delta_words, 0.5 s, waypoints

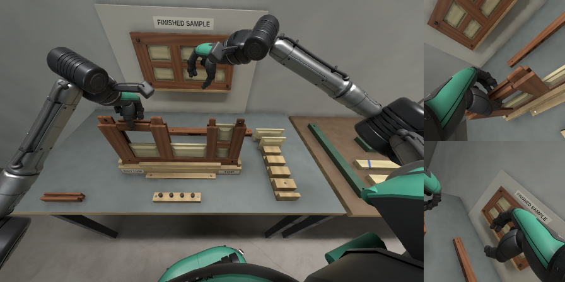R -37 192 458, -31 90 29, -64 -43 64, 39, tips 15 20 124, 24 74 125, 7 73 125, -10 40 66, -21 39 60. L -240 300 356, -14 99 -4, 1 -3 -100, 21, tips 15 -33 124, 23 -69 125, 3 -69 122, -10 -40 66, -22 -39 60. Base. Head -18 41. Camera 1325, 2 72 69, 100 -3 0

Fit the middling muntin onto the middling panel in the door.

R right 0 close 1t500499500i500501500m499500501l500500500 L left 1 down 60 close 15t501485495i499506498m500507498l500500500 B500500500
